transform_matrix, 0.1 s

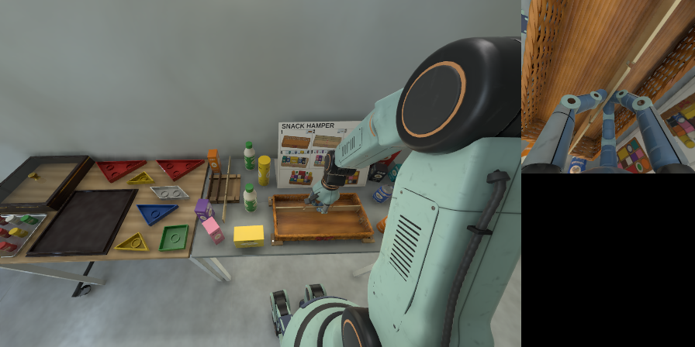R 350 -80 857, -3 0 -100, 99 -11 -3, 0, tips 0 -10 146, 5 4 146, -5 4 146. Base. Camera 49 200 1490, 62 -9 -78, -14 -99 0
matrix: 0.106 0.994 -0.033 0.350 0.994 -0.106 0.005 -0.080 0.001 -0.034 -0.999 0.857; gripper: 0.000; thumb: 0.000 -0.010 0.146; index: 0.005 0.004 0.146; middle: -0.005 0.004 0.146
base: 0.000 0.000 0.000

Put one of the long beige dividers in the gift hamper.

matrix: 0.106 0.994 -0.032 0.350 0.994 -0.106 0.005 -0.080 0.001 -0.032 -0.999 0.846; gripper: 0.012; thumb: 0.000 0.008 0.136; index: -0.015 -0.009 0.130; middle: 0.015 -0.009 0.130
